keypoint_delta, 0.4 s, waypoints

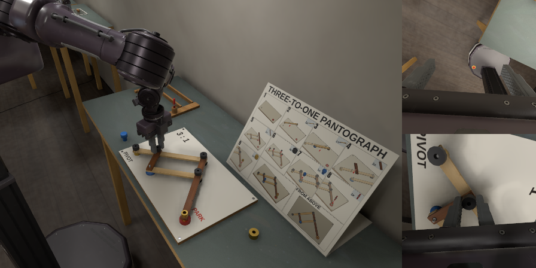R -154 648 801, 0 100 0, 65 0 76, 23. L -566 350 1271, 0 100 0, 79 0 -61, 110. Base. Camera 704, -1 60 80, 100 1 0

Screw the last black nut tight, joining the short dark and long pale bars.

R500501500493499531507499470 L500500500 B500500500
